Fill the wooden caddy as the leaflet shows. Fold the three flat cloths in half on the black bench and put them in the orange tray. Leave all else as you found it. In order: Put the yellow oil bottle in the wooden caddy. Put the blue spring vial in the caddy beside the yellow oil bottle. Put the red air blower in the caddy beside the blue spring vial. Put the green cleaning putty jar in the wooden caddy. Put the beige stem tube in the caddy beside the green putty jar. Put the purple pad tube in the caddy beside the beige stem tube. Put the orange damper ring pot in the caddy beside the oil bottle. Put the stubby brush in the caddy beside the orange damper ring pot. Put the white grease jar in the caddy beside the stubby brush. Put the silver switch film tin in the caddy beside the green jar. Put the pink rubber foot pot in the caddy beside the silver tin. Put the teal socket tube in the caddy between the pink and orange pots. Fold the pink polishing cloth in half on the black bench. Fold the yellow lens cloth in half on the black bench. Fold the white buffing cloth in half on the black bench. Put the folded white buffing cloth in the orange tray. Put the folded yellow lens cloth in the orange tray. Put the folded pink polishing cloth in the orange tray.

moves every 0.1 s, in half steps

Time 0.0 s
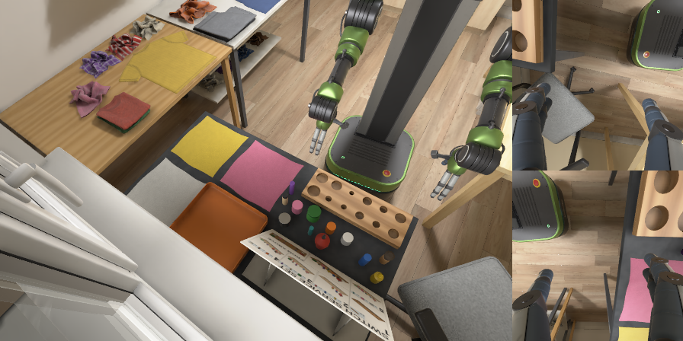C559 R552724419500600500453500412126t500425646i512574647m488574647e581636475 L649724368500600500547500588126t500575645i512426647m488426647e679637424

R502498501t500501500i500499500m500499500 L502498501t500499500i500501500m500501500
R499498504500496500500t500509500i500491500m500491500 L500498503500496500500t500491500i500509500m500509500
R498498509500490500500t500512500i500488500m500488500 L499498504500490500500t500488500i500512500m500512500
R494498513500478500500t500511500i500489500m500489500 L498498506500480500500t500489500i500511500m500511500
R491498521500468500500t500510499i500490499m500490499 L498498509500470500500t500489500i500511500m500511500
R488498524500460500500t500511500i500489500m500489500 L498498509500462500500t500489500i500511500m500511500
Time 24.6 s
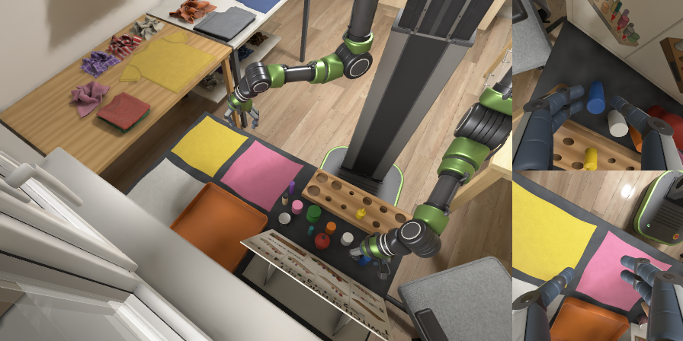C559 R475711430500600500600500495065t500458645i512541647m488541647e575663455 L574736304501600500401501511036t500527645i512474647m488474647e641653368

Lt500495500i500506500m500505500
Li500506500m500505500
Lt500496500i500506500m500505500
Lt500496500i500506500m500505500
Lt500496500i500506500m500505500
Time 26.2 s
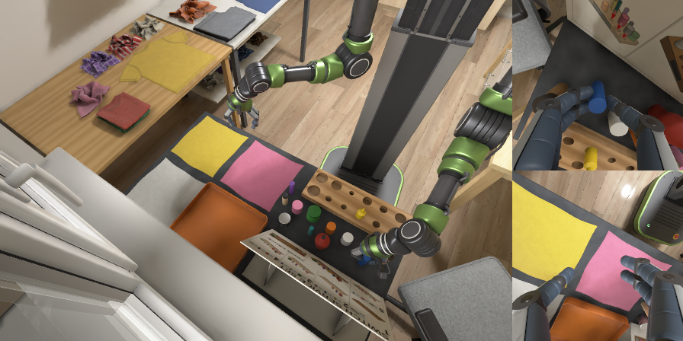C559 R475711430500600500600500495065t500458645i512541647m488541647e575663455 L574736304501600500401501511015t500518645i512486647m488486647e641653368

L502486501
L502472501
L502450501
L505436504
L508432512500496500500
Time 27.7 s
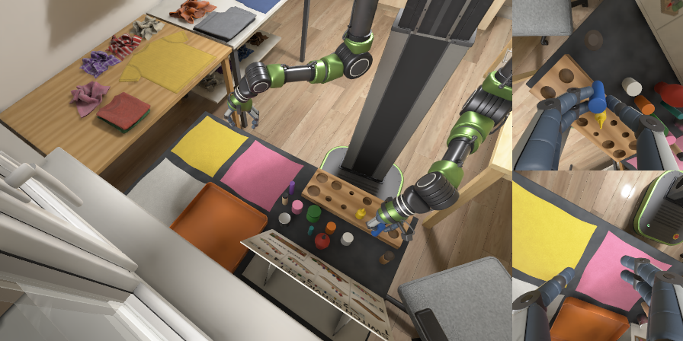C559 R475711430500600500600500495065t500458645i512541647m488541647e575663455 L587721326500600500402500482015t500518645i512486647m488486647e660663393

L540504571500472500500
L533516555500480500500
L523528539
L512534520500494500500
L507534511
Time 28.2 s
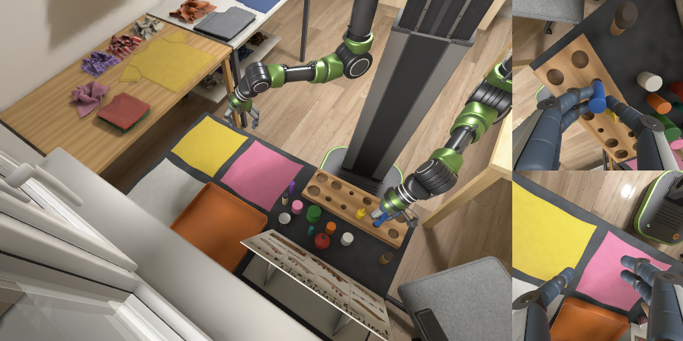C559 R475711430500600500600500495065t500458645i512541647m488541647e575663455 L592725335500600500404500471015t500518645i512486647m488486647e667663403

L505524504
L503514503
hold
hold
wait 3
L502502501
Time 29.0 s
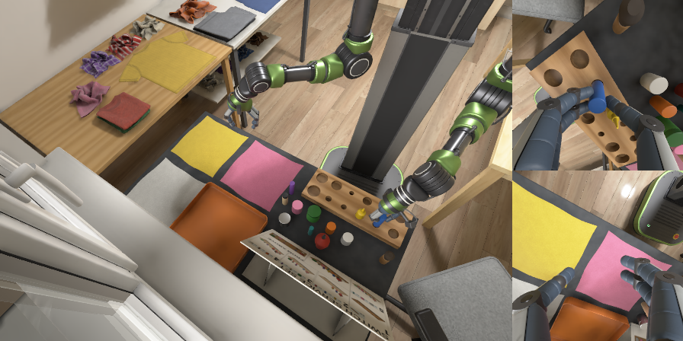C559 R475711430500600500600500495065t500458645i512541647m488541647e575663455 L592728335500600500404500471015t500518645i512486647m488486647e668663403

L502504501
L502508501
L502510501
L502512501
L502514501
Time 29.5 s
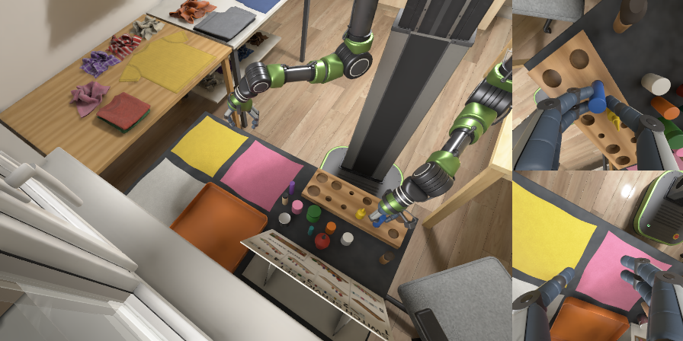C559 R475711430500600500600500495065t500458645i512541647m488541647e575663455 L592730335500600500404500471015t500518645i512486647m488486647e668663403

L502514501
L502514501
L502514501
L502514501
L502512501
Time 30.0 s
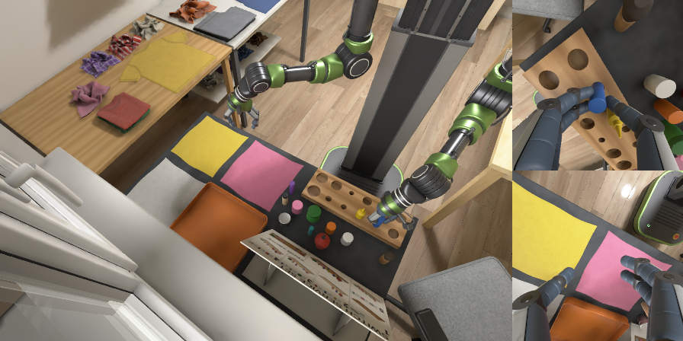C559 R475711430500600500600500495065t500458645i512541647m488541647e575663455 L592732335500600500404500471015t500518645i512486647m488486647e667663402

L502510501
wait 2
Lt500492497i500508497m500506497
Lt500491497i500509497m500507497
Lt500489496i500510496m500508497
hold
L502498501
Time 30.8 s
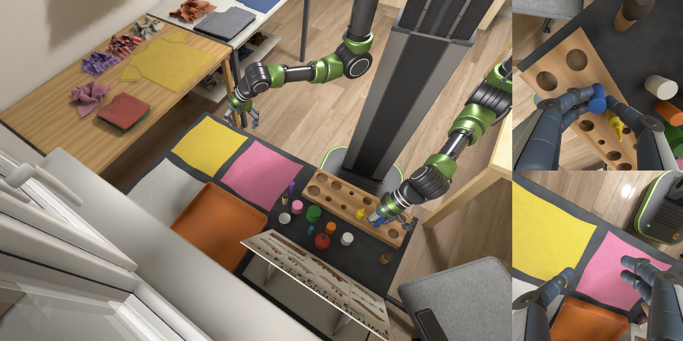C559 R475711430500600500600500495065t500458645i512541647m488541647e575663455 L592733335500600500404500471015t500518645i512486647m488486646e667663402

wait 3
Lt500494498i500506498m500505498
L502500501t500499500i500501500m500501500
Lt500501500i500499500m500499500
Lt500502500i500498500m500497500
Lt500503500i500496500m500496500
Lt500506500i500491500m500493500
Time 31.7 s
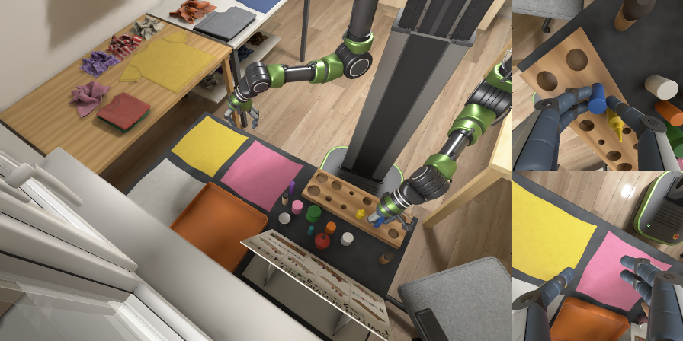C559 R475711430500600500600500495065t500458645i512541647m488541647e575663455 L592734335500600500404500471021t500521645i512483647m488482646e667663402

Lt500513500i500485499m500487500
Lt500509500i500488499
Li500493499
Li500498500
L502496501
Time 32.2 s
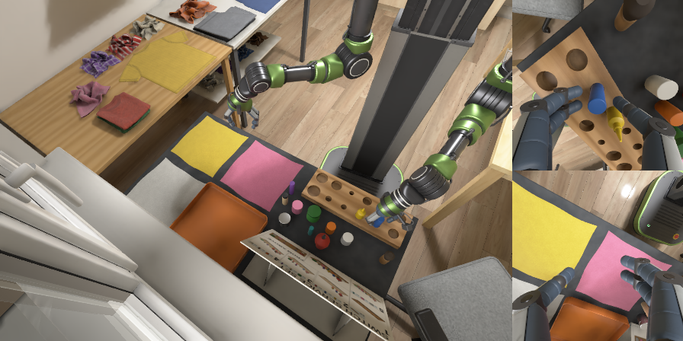C559 R475711430500600500600500495065t500458645i512541647m488541647e575663455 L592734335500600500404500471043t500531645i512470646m488470646e667663402

L502490501
L503478503
L503464503
L502452501
L503442500
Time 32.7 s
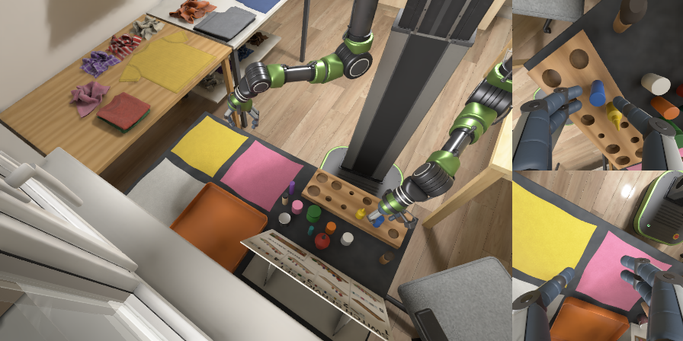C559 R475711430500600500600500495065t500458645i512541647m488541647e575663455 L592728335500600500404500471044t500531645i512470647m488470646e668663403

L503444500
L503454500
L502468501
L502480501
hold
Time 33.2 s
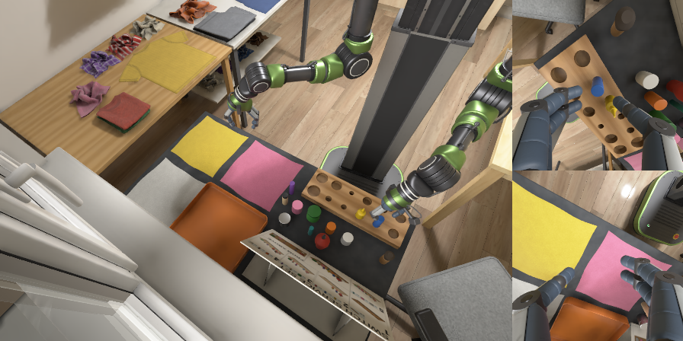C559 R475711430500600500600500495065t500458645i512541647m488541647e575663455 L592721335500600500404500471044t500531645i512470647m488470646e668663403

hold
hold
hold
L490498497500502500500t500507500i500493500m500493500
L475496493500506500500t500512500i500488500m500488500
L453492488500510500500
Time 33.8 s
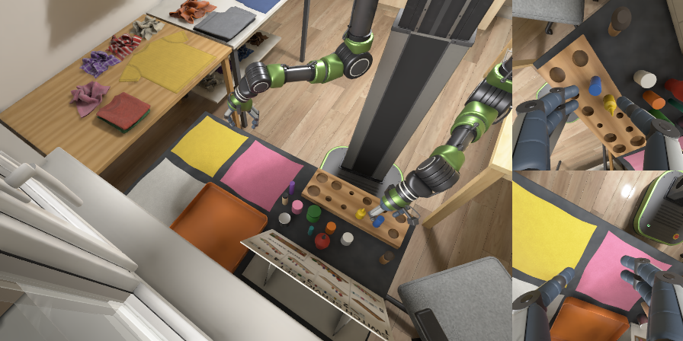C559 R475711430500600500600500495065t500458645i512541647m488541647e575663455 L590721335500600500404500472059t500539645i512463647m488463647e667663402

L437490482500514500500t500507500
L427488479502518501500
L421488477500518503500
L419486476499520502500
L419486476499518502500
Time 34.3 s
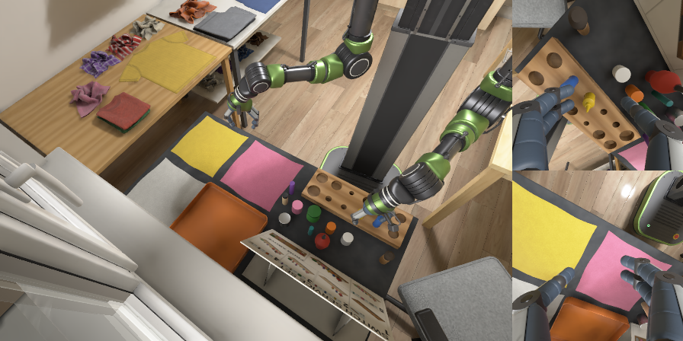C559 R475711430500600500600500495065t500458645i512541647m488541647e575663455 L576719330500600500401500483067t500543645i512458647m488459646e658662393

L419486476500520500500
L418486477500520500500
L418486477500520500500
L419486476499518502500
L419486476500518503500
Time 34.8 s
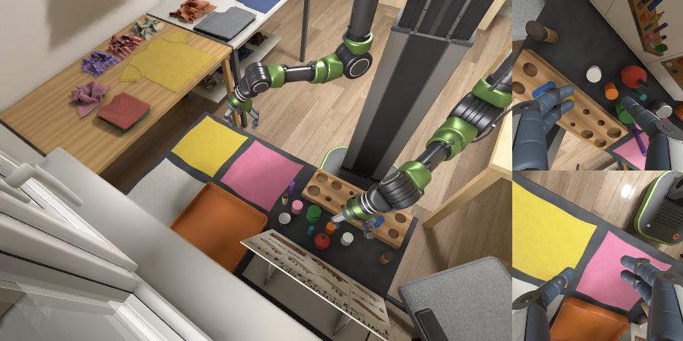C559 R475711430500600500600500495065t500458645i512541647m488541647e575663455 L560717326500600500400500496067t500543645i512458647m488459646e645659383

L421486477500518503500
L421488477499520502500
L422490478500520500500
L431502480500516500500
L444516483500514500500
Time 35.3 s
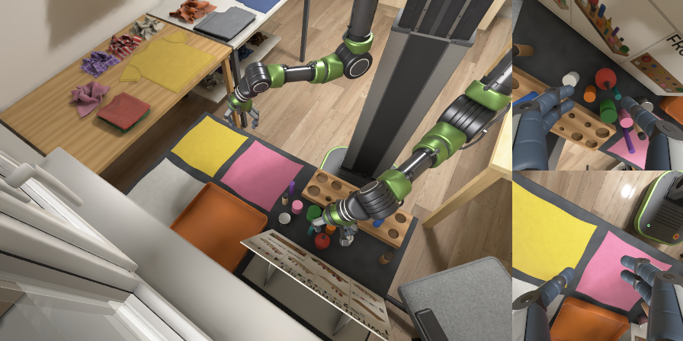C559 R475711430500600500600500495065t500458645i512541647m488541647e575663455 L545716321500600500400500508067t500543645i512458647m488459646e632652374

L463538488
L481556495
L493572499
L499578502
L502578501
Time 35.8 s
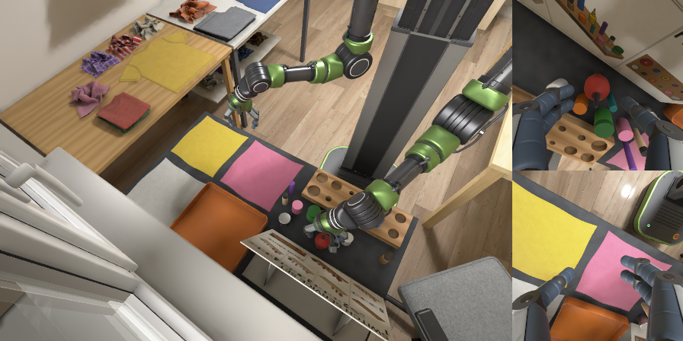C559 R475711430500600500600500495065t500458645i512541647m488541647e575663455 L541727320500600501401500511067t500543645i512458647m488459646e625647369

L502570501
L503558500
L503542500
hold
L504512501
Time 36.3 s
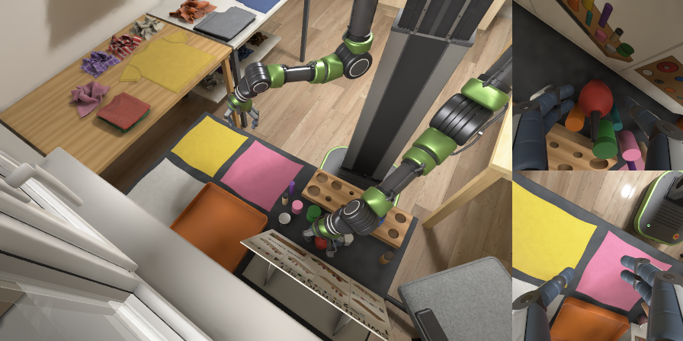C559 R475711430500600500600500495065t500458645i512541647m488541647e575663455 L541737320500600500401500511067t500543645i512458647m488459646e620642366

hold
hold
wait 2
Lt500495500i500505500m500505500
hold
Lt500495500i500505500m500505500
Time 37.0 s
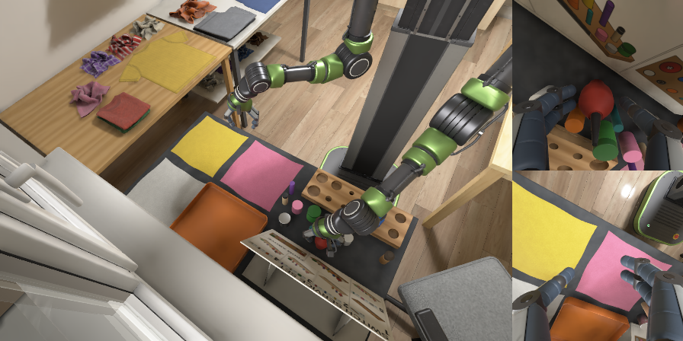C559 R475711430500600500600500495065t500458645i512541647m488541647e575663455 L541737320500600500401500511060t500539645i512462647m488462646e620642365

Lt500495500i500505500m500505500
Lt500495500i500505500m500505500
Lt500495500i500505500m500505500
Lt500495500i500505500m500505500
Lt500495500i500505500m500505500
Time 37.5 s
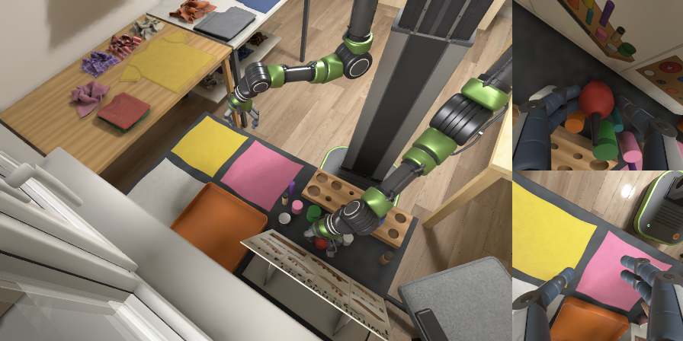C559 R475711430500600500600500495065t500458645i512541647m488541647e575663455 L541737320500600500401500511047t500532646i512469647m488469646e620642365

Lt500495500i500505500m500505500
Lt500495500i500505500m500505500
Lt500498500i500502500m500501500
Lt500494498i500505499m500504499
Lt500490497i500508498m500507498
Lt500489497m500508498
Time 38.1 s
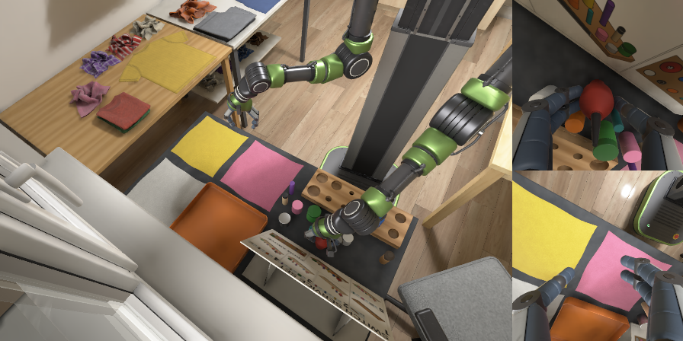C559 R475711430500600500600500495065t500458645i512541647m488541647e575663455 L541737320500600500401500511040t500528645i512471647m488471646e620642365

Lt500489497i500510498m500509498
Lm500509498
hold
hold
L502484501
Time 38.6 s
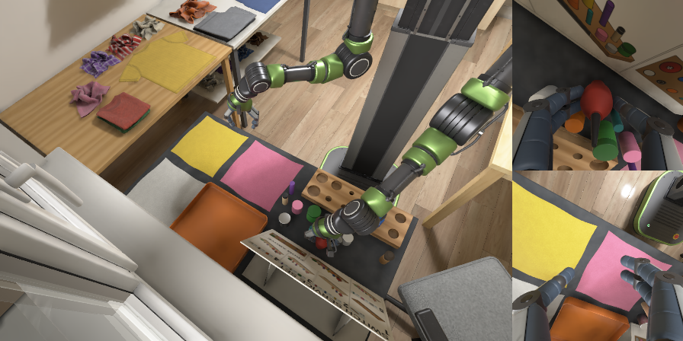C559 R475711430500600500600500495065t500458645i512541647m488541647e575663455 L541737320500600500401500511037t500527644i512473647m488473646e620642365

L502470501
L503448503
L506434502
L514428501
L524432502500498500500
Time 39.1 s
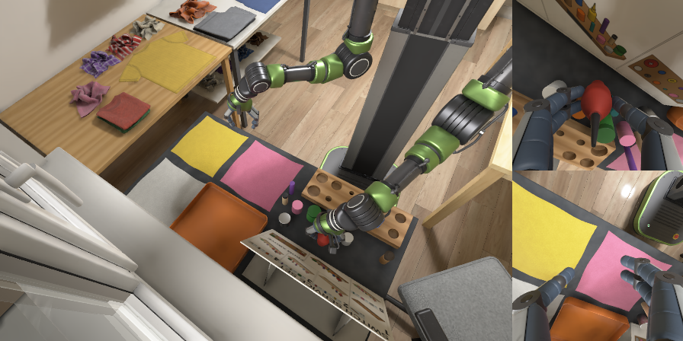C559 R475711430500600500600500495065t500458645i512541647m488541647e575663455 L542728320500600500401500511035t500526644i512474647m488473646e624646369

L540444502500494500500
L556460501500490500500i500508498m500508499
L570474503502488501500
L581486501500488500500
L586490502500486500500
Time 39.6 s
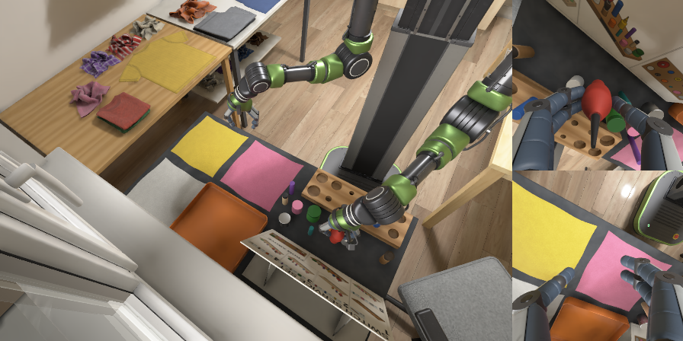C559 R475711430500600500600500495065t500458645i512541647m488541647e575663455 L553721320499600500400499504035t500526644i512474646m488474646e635653375

L588494502500486500500
L588494502500486500500
L590494501500486500500
L590494501500486500500
L590494501500486500500
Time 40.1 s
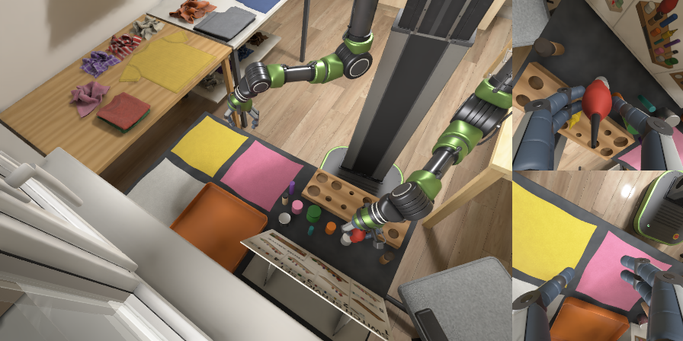C559 R475711430500600500600500495065t500458645i512541647m488541647e575663455 L569720320499600500400499495034t500526644i512475646m488475646e647659382

L590496503501486498500
L590496503501486498500
L589496505500486500500
L589496508500486500500
L588496512500484500500t500491499i500508498m500508498
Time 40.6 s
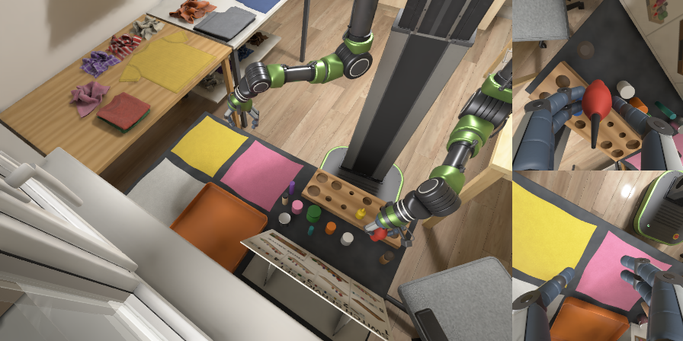C559 R475711430500600500600500495065t500458645i512541647m488541647e575663455 L586720321499600500401499486034t500526644i512475646m488475646e657662390

L587496517501482498500
L586498521501482498500
L582502523503480500500
L572512525503482500500
L558524521503484500500
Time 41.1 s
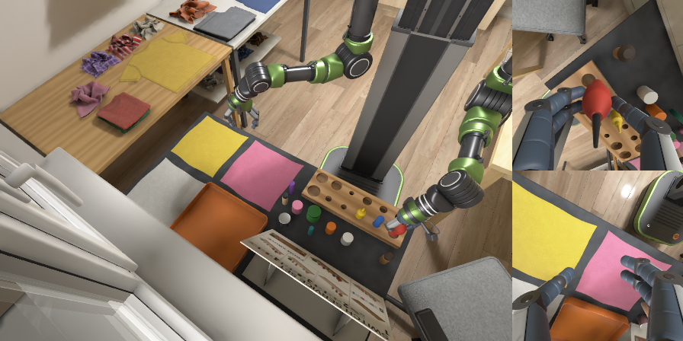C559 R475711430500600500600500495065t500458645i512541647m488541647e575663455 L601720325499600502403499474034t500525645i512475646m488475646e665663400

L540538514
L524548509
L512548504
L506540502
L503526503
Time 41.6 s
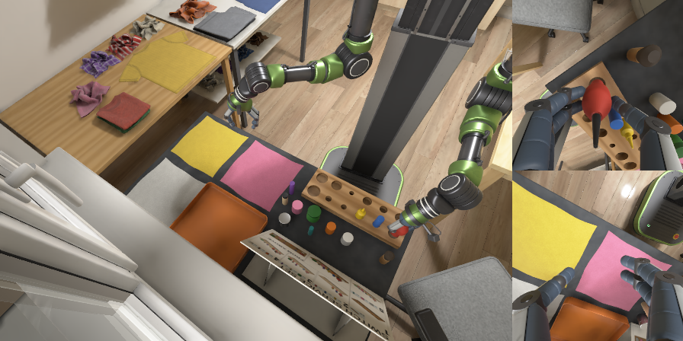C559 R475711430500600500600500495065t500458645i512541647m488541647e575663455 L605728326499600502404500471033t500525645i512475646m488475646e667663403

hold
hold
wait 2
L500500500
L501502498
L500506497
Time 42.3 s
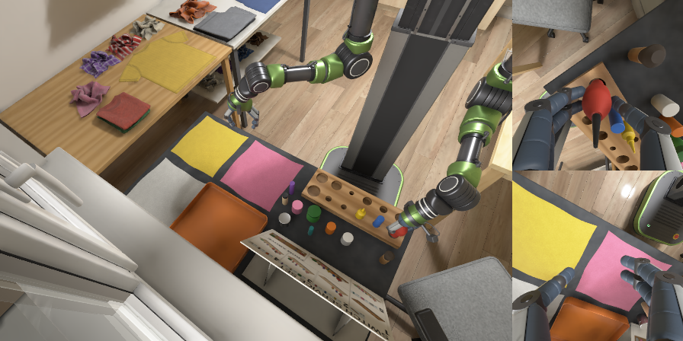C559 R475711430500600500600500495065t500458645i512541647m488541647e575663455 L605730326499600502404500471033t500525645i512475646m488475646e667663403

L501508498
L500510500
L502510501
L502512501
L502512501
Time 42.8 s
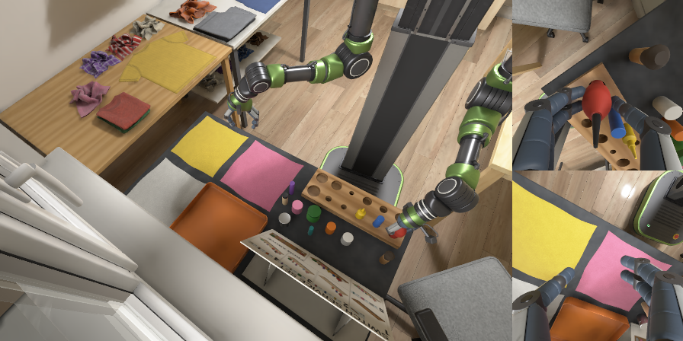C559 R475711430500600500600500495065t500458645i512541647m488541647e575663455 L605732326499600502404500471033t500525645i512475646m488475646e667663402

L502512501
L502510501
L502510501
L502510501
L502512501
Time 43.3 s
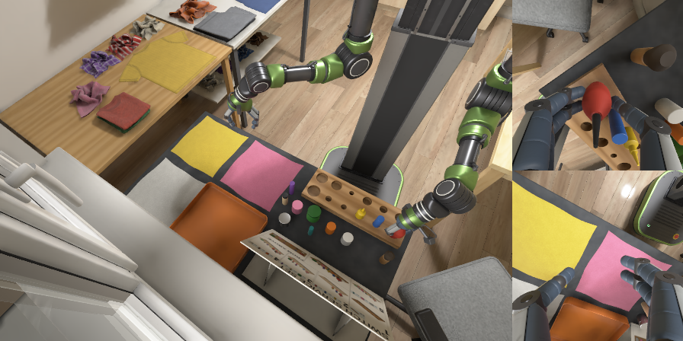C559 R475711430500600500600500495065t500458645i512541647m488541647e575663455 L605734326499600502404500471033t500525645i512475646m488475646e667663402

L502512501
L502510501
hold
L502498501
hold
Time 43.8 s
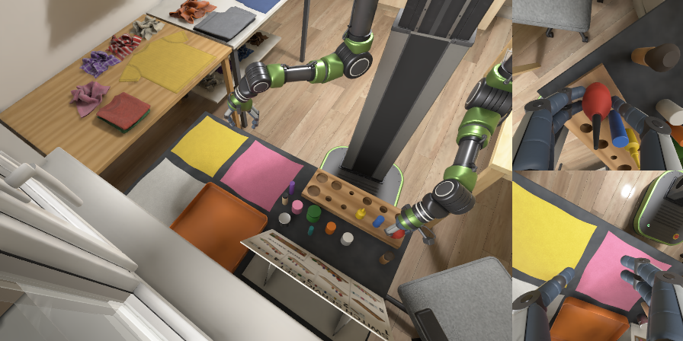C559 R475711430500600500600500495065t500458645i512541647m488541647e575663455 L605735326499600502404500471033t500525645i512475646m488475646e667663402

hold
hold
hold
hold
Lt500494499i500505499m500505499
Lt500499500i500501500m500501500
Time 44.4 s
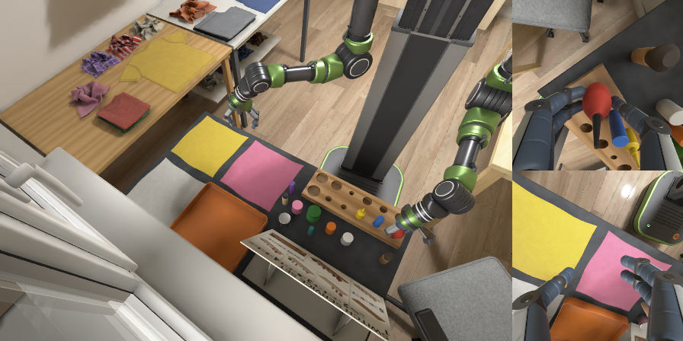C559 R475711430500600500600500495065t500458645i512541647m488541647e575663455 L605735326499600502404500471034t500526646i512475646m488475646e667663402

Lt500501500i500499500m500499500
Lt500502500i500497500m500497500
Lt500503500i500496500m500497500
Lt500506500i500495500m500495500
Lt500514500i500487500m500487500
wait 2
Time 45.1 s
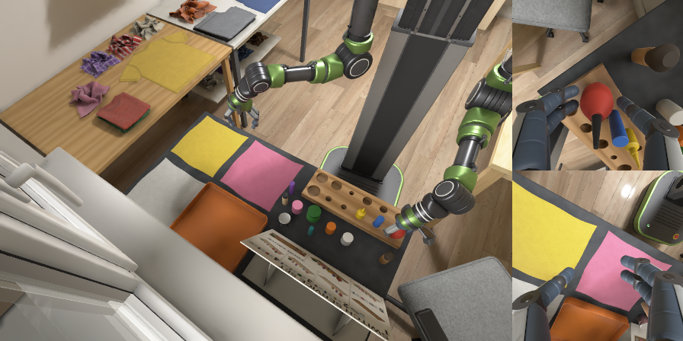C559 R475711430500600500600500495065t500458645i512541647m488541647e575663455 L605735326499600502404500471059t500539646i512463647m488463647e667663402

hold
hold
hold
L502496501
L502484501
L502468501
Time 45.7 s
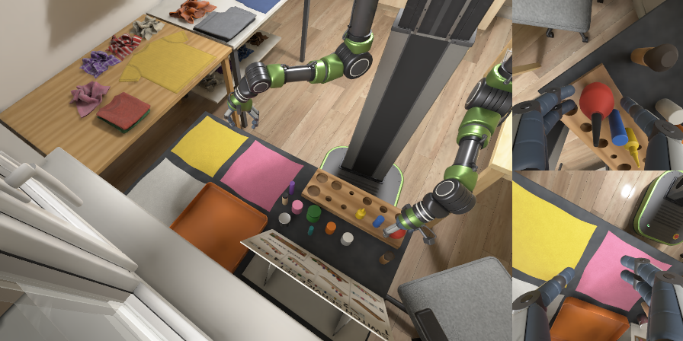C559 R475711430500600500600500495065t500458645i512541647m488541647e575663455 L605734326499600502404500471065t500542646i512460646m488460647e667663402

L502446501
L502430501
L502420501
L502416501
L502420501
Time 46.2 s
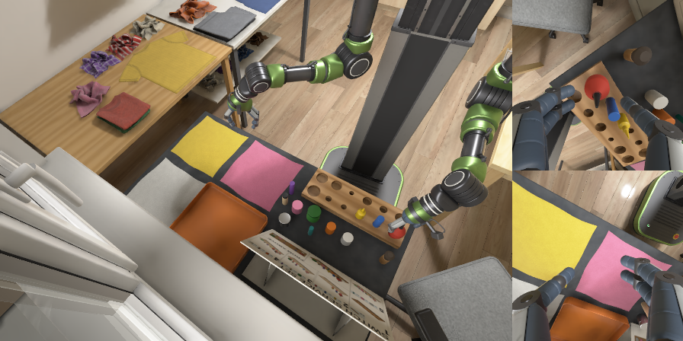C559 R475711430500600500600500495065t500458645i512541647m488541647e575663455 L605721326499600502404500471065t500542646i512460646m488460647e668663403

L502430501
L502444501
L502458501
L502474501
L502486501
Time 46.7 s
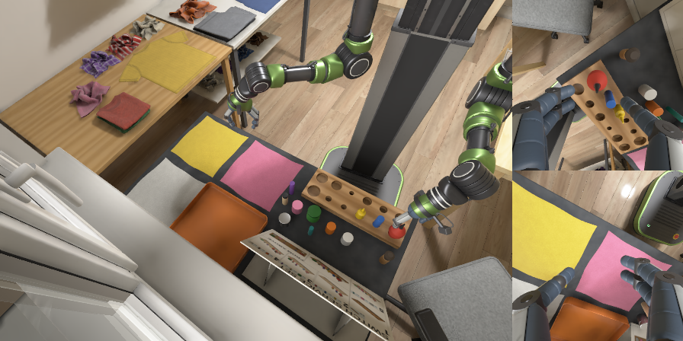C559 R475711430500600500600500495065t500458645i512541647m488541647e575663455 L605712326499600502404500471065t500542646i512460646m488460647e667663403

hold
hold
hold
R512500489500498500500 L498498496500502500500t500495500i500505500m500505500
R521500474500494500500 L494498488499504502500
R538502453500490500500 L488498477499508502500t500495500i500505500m500505500
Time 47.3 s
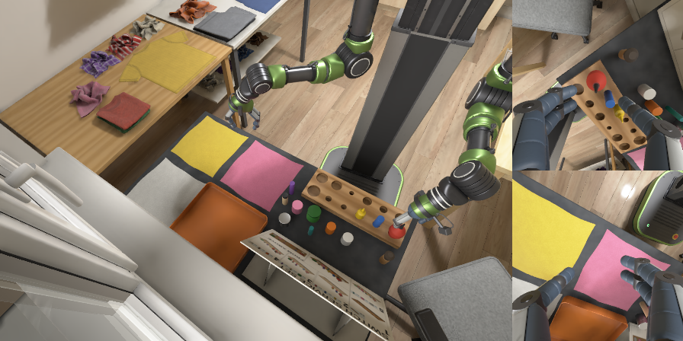C559 R476712429500600500600500495065t500458645i512541647m488541647e575663456 L604712325499600502404500472059t500539646i512463646m488462647e667663402

R550504435500486500500 L484498469497512500500t500495500i500505500m500505500
R559504424500484500500 L481498464498514499500t500499500i500501500m500501500
R564504418500484500500 L477498461498514499500t500496500i500503500m500503500
R565504416500484500500 L477498461500514500500i500503500m500503500
R565506416498484499500 L477498461499516502500t500496500
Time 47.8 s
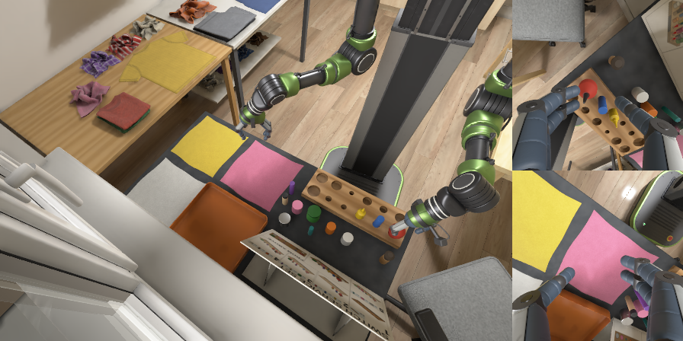C559 R487712414500600501600500506065t500458645i512541647m488541647e579663459 L600712318500600501402500480049t500533646i512467646m488467647e663663395

R565506416498484499500 L477498461497516500500t500499500
R567506418498482499500 L477498461497516500500
R565506416497482500500 L476498460498514499500
R565506416498482499500 L477498461498514499500
R565506416498484499500 L479498462500514500500
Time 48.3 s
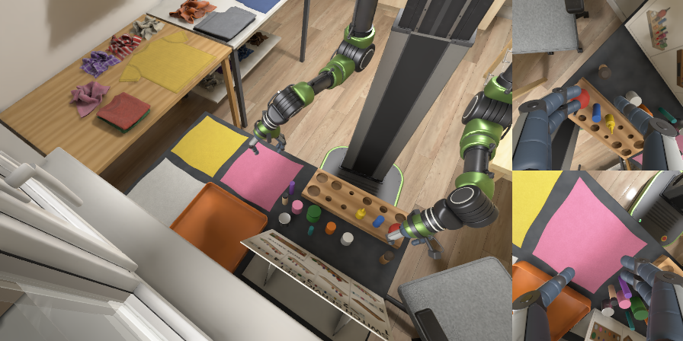C559 R499714398500600500599500517065t500458645i512541647m488541647e578662462 L595711310500600500400500490047t500533646i512468646m488468647e658662387

R566504415500484500500 L481498466499512502500
R566504415500484500500 L485498475499510502500
R566504415498482499500 L490498481499508502500
R565506416498482499500 L493498489
R565506416498482499500
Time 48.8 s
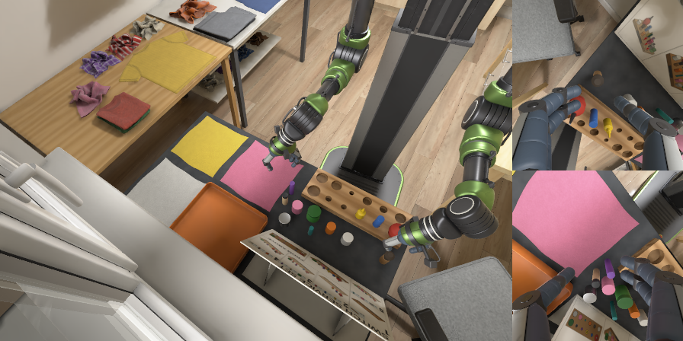C559 R512715381500600500596500528065t500458645i512541647m488541647e574663461 L593711306499600500400499496047t500533646i512468646m488468647e655660381

R565506416498484499500
R565506416498484499500
R565504416498482499500
R565504416500482500500
R565504416500482500500 L502498501
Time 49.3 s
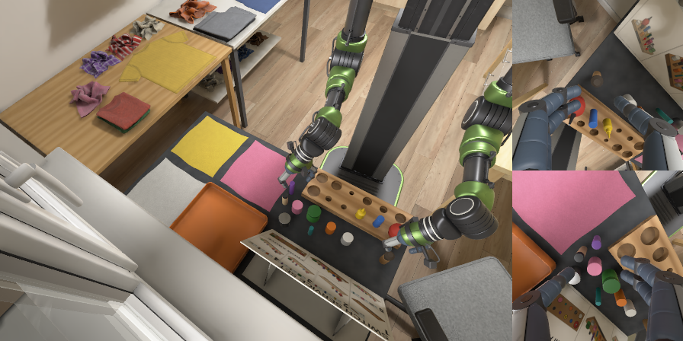C559 R524716365500600501592500538065t500458645i512541647m488541647e570663454 L593711305499600500400499497047t500533646i512468646m488468647e654660381

R566504415498484499500
R567506418498484499500
R563508420498484499500
R554522430498486499500
R544538446498488499500
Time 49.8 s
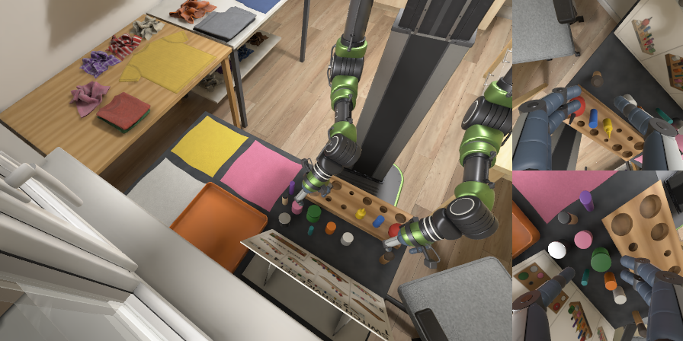C559 R534718351500600500588500547065t500458645i512541647m488541647e567663444 L593711305499600500400499497047t500533646i512468646m488468647e654660381

R529562464
R517580483
R508588493
R503584500
R502570501
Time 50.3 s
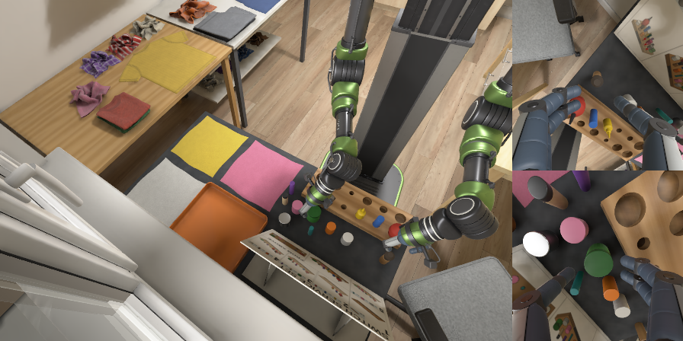C559 R538733347500600500587500550065t500458645i512541647m488541647e567662440 L593711305499600500400499497047t500533646i512468646m488468647e654660381

R500554503
R500534503
hold
hold
hold
